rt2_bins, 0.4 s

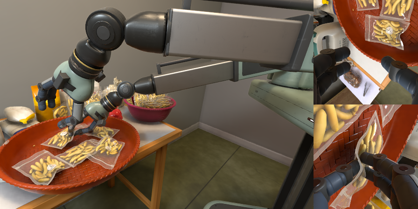R 870 59 62, 71 29 -64, 43 53 73, 0, tips 0 -15 145, 12 1 147, -12 1 147. L 802 220 204, 60 -14 -79, -75 26 -61, 42, tips 0 30 145, 12 -29 146, -12 -29 147. Camera 536 554 374, 7 -94 -33, -99 -11 9

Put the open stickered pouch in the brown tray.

0 128 128 127 128 128 128 255 128 128 128 128 128 128 128 128 128 128 128 128 128 128 128 170 128 128 128 128 128 128 128 128 128
